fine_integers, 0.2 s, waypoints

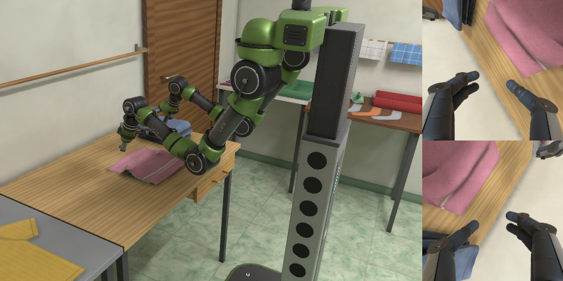R 709 -104 961, 66 42 -62, 32 58 75, 46, tips 0 -32 146, 12 31 147, -12 31 147. L 708 100 952, 65 -43 -62, -32 59 -74, 47, tips 0 33 146, 12 -31 147, -12 -31 147. Base. Camera -284 1261 1631, 40 -82 -41, -89 -46 5
70851,-10420,96115,8084,22887,9293,4648,0,-3245,14568,1151,3107,14696,-1151,3117,14658,70780,10049,95155,-7931,22998,-9348,4664,0,3257,14556,1152,-3121,14664,-1151,-3112,14673,0,0,0

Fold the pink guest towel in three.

71238,-10281,96141,5373,23903,9233,4679,0,-3203,14564,1151,3043,14690,-1151,3087,14651,71215,9981,95136,-5277,23985,-9250,4695,0,3279,14557,1151,-3092,14656,-1151,-3081,14664,2,7,-2
